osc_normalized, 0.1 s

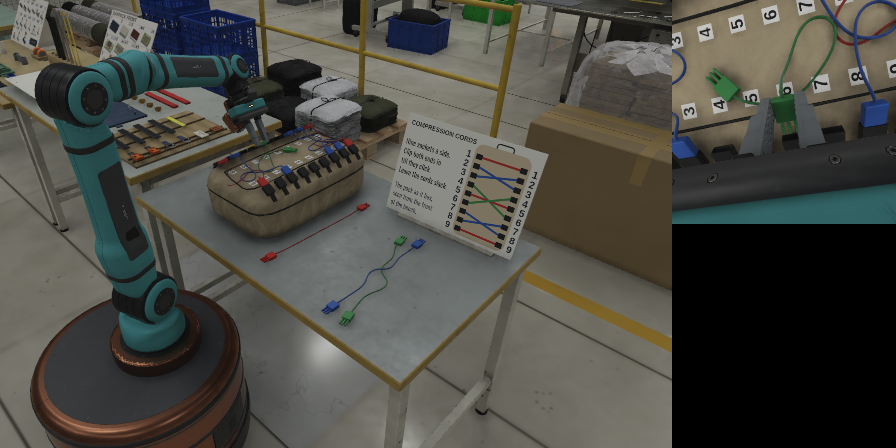R 490 213 198, 20 -48 -85, -92 -39 0, 22. Camera 107 -1217 884, 34 76 -56, 91 -41 0

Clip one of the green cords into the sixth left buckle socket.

[-0.008, 0.024, -0.020, 0.000, 0.000, 0.000, 1.00]
